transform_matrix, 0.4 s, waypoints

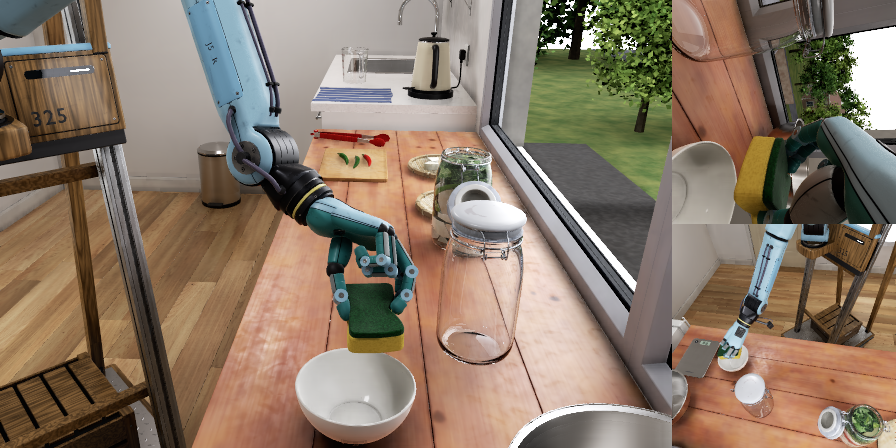R 871 220 168, 58 -33 -75, 60 79 12, 44, tips 15 15 125, 24 75 125, 6 73 126, -10 41 65, -21 40 59. Camera 1295 -215 535, -69 61 -40, 66 75 0
matrix: -0.553 0.603 0.575 0.871 0.520 0.789 -0.327 0.220 -0.651 0.119 -0.750 0.168; gripper: 0.044; thumb: 0.015 0.015 0.125; index: 0.024 0.075 0.125; middle: 0.006 0.073 0.126; ring: -0.010 0.041 0.065; little: -0.021 0.040 0.059

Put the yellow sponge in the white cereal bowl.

matrix: -0.537 0.636 0.554 0.872 0.548 0.762 -0.344 0.193 -0.641 0.119 -0.758 0.126; gripper: 0.029; thumb: 0.015 0.021 0.124; index: 0.024 0.071 0.125; middle: 0.006 0.070 0.125
